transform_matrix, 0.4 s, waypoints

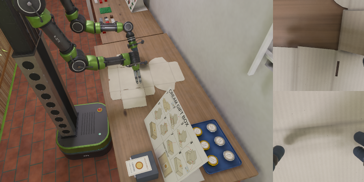R 524 -35 36, 11 0 -99, 1 -100 0, 99, tips 0 -59 146, 12 58 147, -12 58 147. L 544 159 61, 21 6 -98, 3 -100 -6, 126, tips 0 75 146, 12 -74 147, -12 -74 147. Base. Camera 427 -1092 1052, 5 67 -74, 99 -12 -4
right matrix: 0.994 0.014 0.108 0.524 0.014 -1.000 -0.002 -0.035 0.108 0.004 -0.994 0.036; gripper: 0.099; thumb: 0.000 -0.059 0.146; index: 0.012 0.058 0.147; middle: -0.012 0.058 0.147
left matrix: 0.977 0.027 0.209 0.544 0.015 -0.998 0.060 0.159 0.211 -0.056 -0.976 0.061; gripper: 0.126; thumb: 0.000 0.075 0.146; index: 0.012 -0.074 0.147; middle: -0.012 -0.074 0.147
base: 0.000 0.000 0.000

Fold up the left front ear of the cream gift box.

right matrix: 1.000 0.022 0.011 0.424 0.022 -1.000 -0.002 -0.041 0.011 0.002 -1.000 0.034; gripper: 0.100; index: 0.012 0.057 0.147
left matrix: 0.997 0.027 0.066 0.461 0.023 -0.998 0.058 0.220 0.067 -0.056 -0.996 0.061; thumb: 0.000 0.075 0.145; index: 0.012 -0.074 0.146
